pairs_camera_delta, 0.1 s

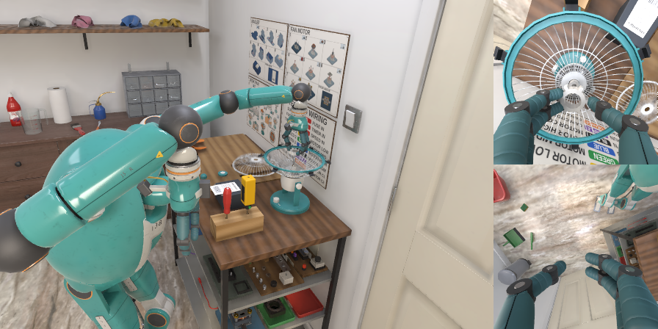R -115 148 670, -3 90 44, -4 -44 90, 28, tips 0 -23 146, 12 22 147, -12 22 146. L 194 -61 1400, -4 89 45, -73 -34 60, 34, tips 0 26 145, 12 -26 146, -12 -25 146. Base. Camera 821, 3 -90 -44

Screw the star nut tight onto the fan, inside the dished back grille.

R: grip=+1 thumb thumb_x=+0 thumb_y=+0 thumb_z=+0 index index_x=+0 index_y=+0 index_z=+0 middle middle_x=+0 middle_y=+0 middle_z=+0 | L: position x=+0 y=+10 z=+5 rotation rx=+0.0 ry=-0.4 rz=-0.2 grip=-14 thumb thumb_x=+0 thumb_y=-27 thumb_z=-10 index index_x=+0 index_y=+23 index_z=-9 middle middle_x=+0 middle_y=+23 middle_z=-8 | base forward=+0 left=+0 turn_left=+0.0
